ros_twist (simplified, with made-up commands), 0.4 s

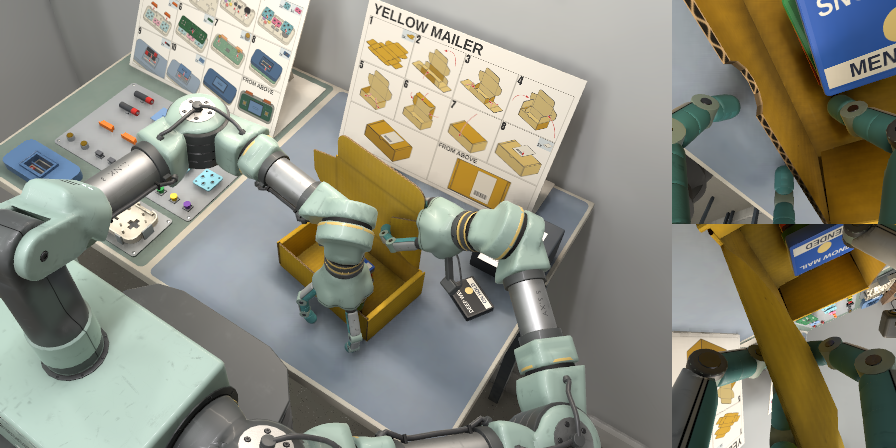R 539 -92 127, 11 81 -58, -48 55 68, 4, tips 0 -10 144, 14 13 143, -1 0 145. L 387 -85 20, -6 0 -100, 99 -9 -6, 78, tips 0 47 147, 41 -23 147, -41 -23 147. Base. Camera -108 -425 1015, 52 36 -78, 57 -82 0

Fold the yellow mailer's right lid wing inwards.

right_twist: {linear: {x: 0.000, y: 0.000, z: 0.000}, angular: {x: 0.00, y: 0.00, z: 0.00}}
right_gripper: {position: 0.014}
right_thumb: {thumb_x: 0.000, thumb_y: -0.013, thumb_z: 0.005}
right_index: {index_x: 0.016, index_y: 0.009, index_z: 0.004}
right_middle: {middle_x: -0.017, middle_y: 0.012, middle_z: 0.012}
left_twist: {linear: {x: 0.000, y: 0.000, z: 0.000}, angular: {x: 0.00, y: 0.00, z: 0.00}}
left_gripper: {position: 0.081}
left_thumb: {thumb_x: 0.000, thumb_y: -0.003, thumb_z: 0.000}
left_index: {index_x: 0.000, index_y: 0.000, index_z: 0.000}
left_middle: {middle_x: 0.000, middle_y: 0.000, middle_z: 0.000}
cmd_vel: {linear: {x: 0.000, y: 0.000}, angular: {z: 0.000}}
